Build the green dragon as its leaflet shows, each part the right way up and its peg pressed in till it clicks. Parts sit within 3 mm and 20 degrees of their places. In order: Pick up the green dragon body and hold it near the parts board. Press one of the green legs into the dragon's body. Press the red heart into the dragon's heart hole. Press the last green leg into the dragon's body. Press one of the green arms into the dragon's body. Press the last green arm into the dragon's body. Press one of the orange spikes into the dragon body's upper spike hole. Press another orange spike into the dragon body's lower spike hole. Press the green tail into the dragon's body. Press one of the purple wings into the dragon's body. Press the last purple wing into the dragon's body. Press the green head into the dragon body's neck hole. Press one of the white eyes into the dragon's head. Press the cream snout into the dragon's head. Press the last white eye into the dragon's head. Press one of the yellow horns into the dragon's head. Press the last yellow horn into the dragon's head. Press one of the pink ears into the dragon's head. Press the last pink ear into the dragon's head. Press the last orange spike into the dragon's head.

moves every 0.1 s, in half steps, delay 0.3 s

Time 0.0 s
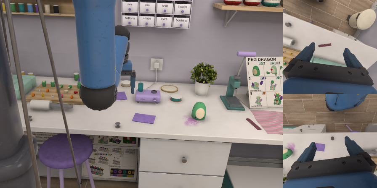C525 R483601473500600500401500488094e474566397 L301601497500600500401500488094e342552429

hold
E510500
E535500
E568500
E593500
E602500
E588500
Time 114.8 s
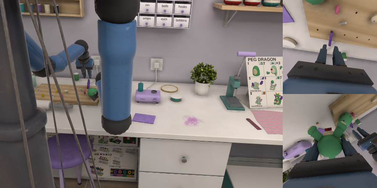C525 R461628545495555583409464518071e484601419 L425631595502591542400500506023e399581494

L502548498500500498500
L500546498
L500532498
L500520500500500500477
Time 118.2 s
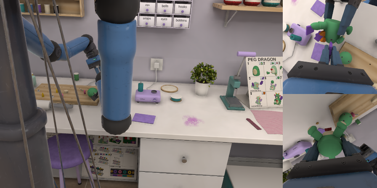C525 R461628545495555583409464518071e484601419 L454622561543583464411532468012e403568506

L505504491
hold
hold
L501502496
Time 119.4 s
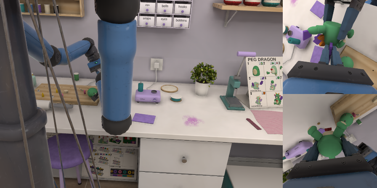C525 R462628544496556583409464520071e484601418 L457625557544583465411533468012e404573502

hold
hold
hold
L512508480
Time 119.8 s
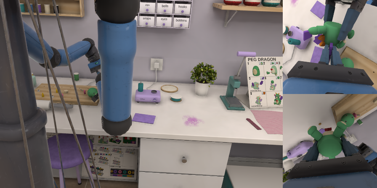C525 R463629543497556583409464521071e484601417 L457625556544583466412534468012e404574501

L513508478
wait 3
L513508476
L515508476
L515508476
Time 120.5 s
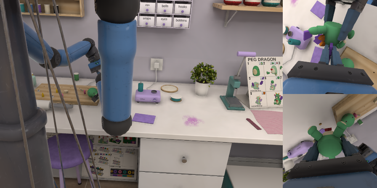C525 R463629543497556583409465521071e484601417 L458625556544583466411534468012e404574501

hold
hold
L508506483496500499500
L505502489498500498500
L501498496500500498500
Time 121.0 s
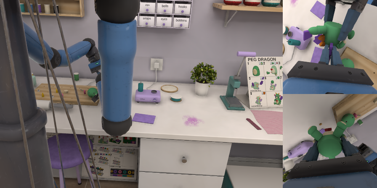C525 R463629543497556583409465521071e484601417 L458625555544583466411534468012e404574500

L498496500500498500500
L496496502500498500500
L497494504502498500510
L498496502502498500508
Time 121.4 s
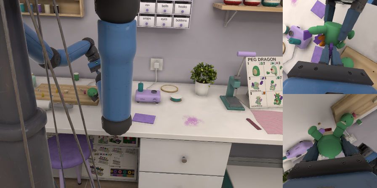C525 R462628544496555583409464520071e484601418 L457624557544583467412534468012e404574501

hold
hold
L498498500
L495494507
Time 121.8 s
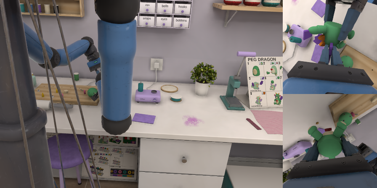C525 R461628545495555584409464518071e484601419 L456624558545584468412534467020e403574501

L490488513
L483478524
L476470535
R500496498500500504500 L473466542500498502500
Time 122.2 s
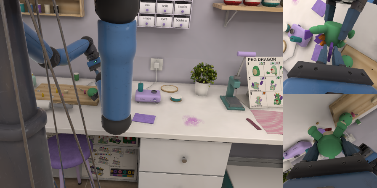C525 R461628545495555583409464518071e484601419 L456623559545584468412534467020e403574501

R500494498499500512500 L471468540500494504500
R500488496496500529500 L472480532499486508500
R497482492492498545500 L475494523500476514540
R495472489489494560500 L476504515502470516540
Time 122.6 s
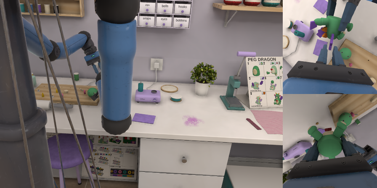C525 R461628545494555583410462519071e484601419 L450617567544584469412534465020e402568507

R492466485486490568500 L477512509502466518540
R490460483487486572500 L477514509506464517540
R490456483487482576500 L477514509510464515540
R494454481489478574500 L479514509510464513540
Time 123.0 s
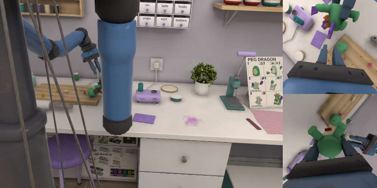C525 R460623544470555578430432520071e485601418 L445616572541588477418525449020e400567508

R497452478491476572500 L479514507507462511528
R499452474493474571500 L479514507505460511500
R501448474495472571500 L478512505505458509500
R505446473497470571500 L480512504507458507500
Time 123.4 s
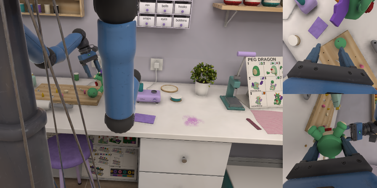C525 R458614540433534566473406521071e487601421 L440620574535594493432520429060e399574502

R507444473499470571500 L480514502507458507500
R507442473505472570500 L482514500513466506500
R509440473512474567500 L484512498521478509500
R511440476524480564500 L485512496530498514500
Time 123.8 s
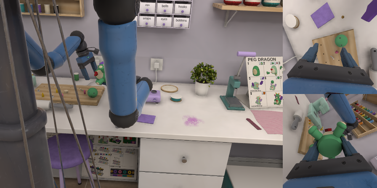C525 R459603534413493548521405524071e490600427 L435623575528596508457520412074e397580496

R516442482535492558500 L491512491539518521500
R515448490540508549500 L495512489544534529500
R512456499543522541500 L500512486545546537500
R508464503544534531500 L504510483544554543500
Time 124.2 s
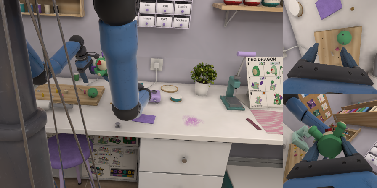C525 R462590529421446529561423519071e492598436 L432626575518594528464533413074e396587486

R507466507541542523500 L508510481540558547500
R503470512537548520500 L512510480536556550500
R501474512534552516500 L514510480534554550500
R501478512530552514500 L515508478530552549500
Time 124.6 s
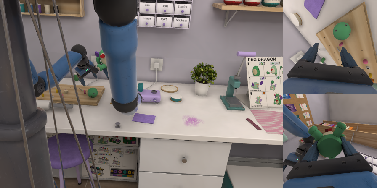C525 R465582529446418519580443482071e490595445 L432628572507584554426541447074e395595470

R499480512524548513500 L517506478528546545500
R499484508517538508500 L514504484521534536500
R499490506511524505500 L511502489513522523500
R500494502504512501500 L505502493505512511500
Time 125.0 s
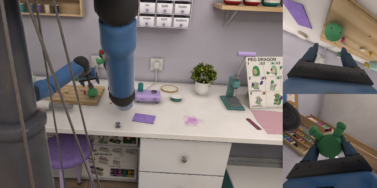C525 R466577532464408516570462440071e487592452 L435630567504570571402515491074e392599458

hold
hold
hold
L500506498
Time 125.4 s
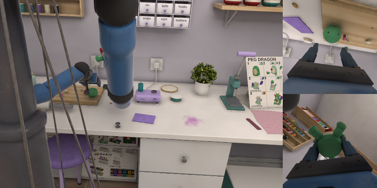C525 R466575533469406515560468427071e485590455 L437631565505564576400500506074e391600454

R498496500500500502500 L500514498
L500526498
L500536498
L500542498
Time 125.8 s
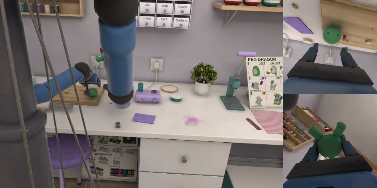C525 R466575533469406515560468427071e485591454 L437632565505565576400500506074e391600454

L500540498
L500530498502498498500
L500518498502498498460
L498508498500500500460
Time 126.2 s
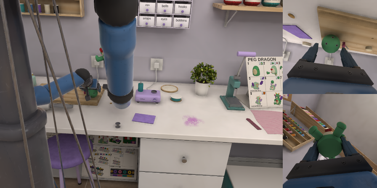C525 R466575533469406515561468427071e485590455 L437640565505565576400500506074e390600453

L500502498500500500460
L500498498500500500500
L500498498500500500460
L500498500500500500490
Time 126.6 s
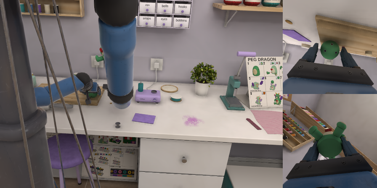C525 R466575533469406515561468427071e485590455 L437644565505564577400501505070e390600453

L500498500500500500490
L500492500500500500490
L500484500
L500472498
L498460498
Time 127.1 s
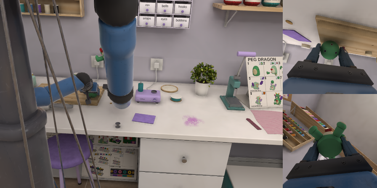C525 R466575533469406515561468427071e485590455 L437644565504564576400501505059e390600453

L498444496497500494500
L499430494496498486500
L501410492493498477500
L501394488490502471500
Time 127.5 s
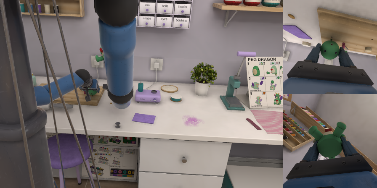C525 R466575533469406515561468427071e485590455 L437639565505564577400501505059e390600453

L500388484489508473500
L502388482491510475500
L506388481493514479500
L507390479496516482500
